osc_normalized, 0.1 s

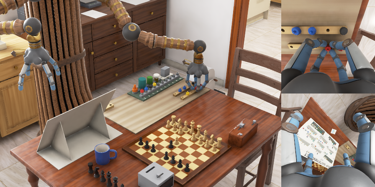R 450 -498 1089, 0 0 -100, 0 100 0, 195, tips 0 -110 179, 109 0 179, 0 109 179, -109 0 179. L 745 426 786, 0 0 -100, -71 71 0, 21, tips 0 20 177, 21 2 177, -3 -21 178, -21 -3 178. Base. Camera 2087 -1455 2042, -61 62 -49, 72 70 -1

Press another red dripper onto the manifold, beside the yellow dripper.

[0.000, 0.000, 0.000, 0.000, 0.000, 0.000, -1.00, 0.000, 0.000, 0.000, 0.000, 0.000, 0.000, 0.000, 0.000, 0.000, 0.000, 0.000, 0.000, 0.000, 0.001, 0.010, 0.000, 0.000, 0.000, 0.94, 0.000, 0.000, 0.000, 0.000, 0.000, 0.000, 0.001, 0.008, -0.003, 0.000, 0.000, 0.000, 0.000, 0.000, 0.000]
